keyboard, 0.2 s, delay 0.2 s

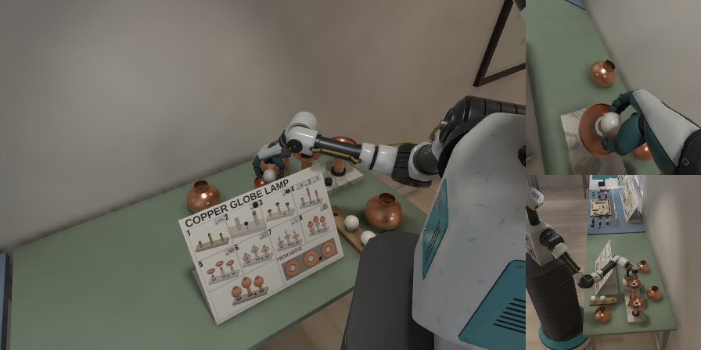R -10 710 856, 1 100 0, -93 1 36, 49, tips 14 15 124, 24 79 125, 6 79 125, -9 40 61, -21 40 56. Base. Camera 857, -3 64 77, 100 5 0

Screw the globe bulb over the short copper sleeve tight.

> q18 ring 0 0 1 little 0 0 1
